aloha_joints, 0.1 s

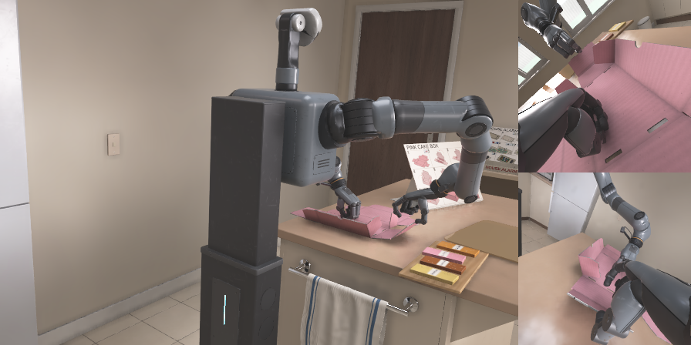R joints 82 68 -125 83 -8 53 68, 498 -214 75, -15 12 -98, 1 99 12, 29, tips 17 16 108, 27 78 109, 6 44 75, -13 40 66. L joints 40 37 -53 88 82 -59 -51, 537 44 -3, 1 -1 -100, 1 100 -1, 0, tips 14 -48 102, 24 -43 103, 6 -43 73, -13 -40 67. Torso joints 782. Base. Camera -1009 -811 557, 74 63 -22, 65 -75 5
[0.700, 0.642, -0.924, 1.530, 1.436, -1.036, -0.889, 0.00, 0.014, -0.048, 0.102, 0.024, -0.043, 0.103, 0.006, -0.043, 0.073, -0.013, -0.040, 0.067, 1.437, 1.184, -2.178, 1.450, -0.134, 0.918, 1.182, 0.30, 0.017, 0.016, 0.108, 0.027, 0.078, 0.109, 0.006, 0.044, 0.075, -0.013, 0.040, 0.066, 0.782, 0.000, 0.000, 0.000]

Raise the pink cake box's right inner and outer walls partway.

[0.695, 0.620, -0.942, 1.483, 1.431, -1.026, -0.910, 0.00, 0.018, -0.043, 0.107, 0.025, -0.050, 0.109, 0.006, -0.044, 0.075, -0.013, -0.040, 0.066, 1.477, 1.196, -2.148, 1.502, -0.122, 0.921, 1.232, 0.29, 0.017, 0.016, 0.107, 0.027, 0.078, 0.109, 0.006, 0.044, 0.074, -0.013, 0.040, 0.066, 0.781, 0.000, 0.000, 0.000]
